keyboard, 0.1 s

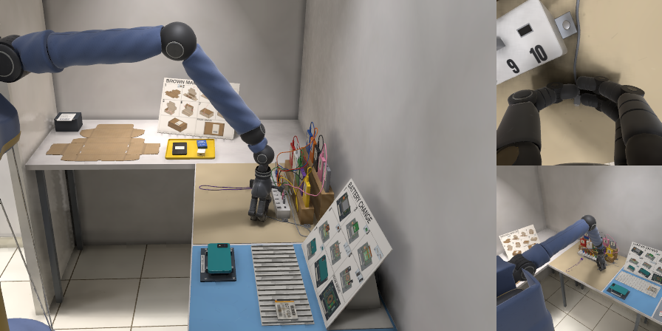R 76 1010 1731, 0 100 0, -37 0 -93, 0, tips 0 -13 158, 15 5 159, -15 13 159. Base. Camera 1012, 1 42 91, 100 -3 0

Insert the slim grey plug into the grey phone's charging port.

> r8
